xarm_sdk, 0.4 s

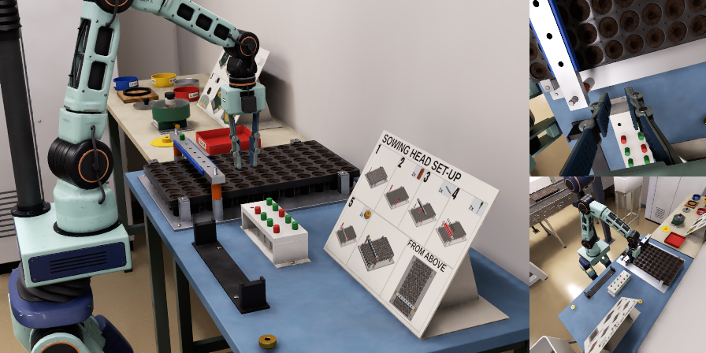R 436 109 1037, 0 1 -100, 100 1 0, 27. Base. Camera -147 -1669 1656, 31 89 -34, 94 -35 -4
arm.set_servo_cartesian([435.6, 109.4, 1036.6, -179.8, -0.4, 90.5])
arm.set_gripper_position(166)
base.move(0.0, 0.0, 0.0)

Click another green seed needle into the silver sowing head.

arm.set_servo_cartesian([455.3, 22.2, 1016.6, -179.9, -0.1, 90.5])
base.move(-0.1, -0.1, 0.0)
